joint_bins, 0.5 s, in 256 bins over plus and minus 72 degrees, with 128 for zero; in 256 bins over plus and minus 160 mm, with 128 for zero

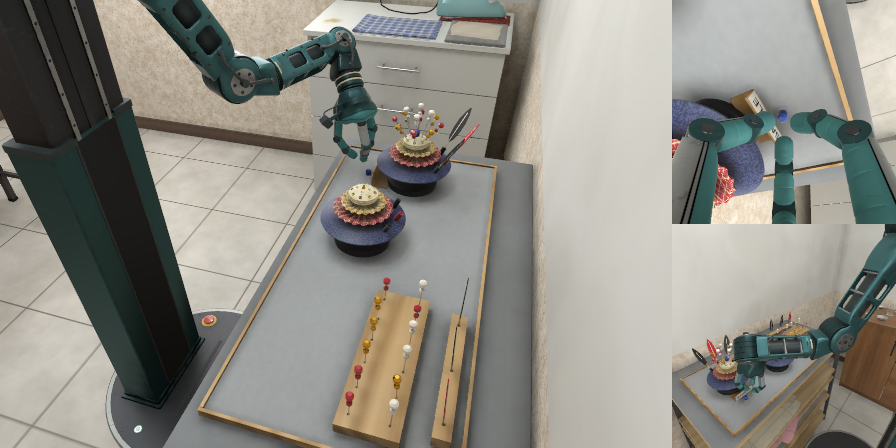R joints -57 22 74 -45 -105 -74, 385 298 75, 14 0 -99, -56 82 -8, 17, tips 0 -18 151, 14 8 151, -14 8 151. Torso joints 792. Base. Camera 638 -674 675, -24 74 -63, 95 30 -1

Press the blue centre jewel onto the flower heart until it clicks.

128 134 110 130 133 142 42 128 122 131 136 133 132 121 133 132 128 128 128 128
